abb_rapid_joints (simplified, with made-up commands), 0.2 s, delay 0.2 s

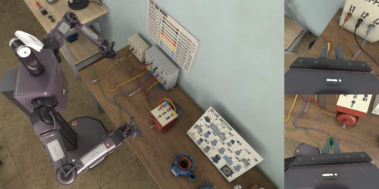R joints 38 66 -45 108 -59 -7 66, 511 -216 205, 35 44 -83, 78 -62 0, 11. L joints 65 73 -108 95 -33 -50 156, 456 517 64, 37 54 -75, 82 -57 0, 23. Torso joints 833. Base. Camera 503 -709 1520, 6 48 -87, 99 -13 0
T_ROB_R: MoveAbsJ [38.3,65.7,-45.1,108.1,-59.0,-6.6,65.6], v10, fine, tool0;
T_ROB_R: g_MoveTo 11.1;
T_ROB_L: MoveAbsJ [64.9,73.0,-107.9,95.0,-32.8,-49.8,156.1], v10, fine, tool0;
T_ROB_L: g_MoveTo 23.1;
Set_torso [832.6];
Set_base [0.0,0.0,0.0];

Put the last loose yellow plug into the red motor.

T_ROB_R: g_MoveTo 0.5;
T_ROB_L: MoveAbsJ [63.3,72.2,-109.0,92.5,-29.0,-48.5,154.3], v100, fine, tool0;
Set_base [-0.1,0.0,0.0];
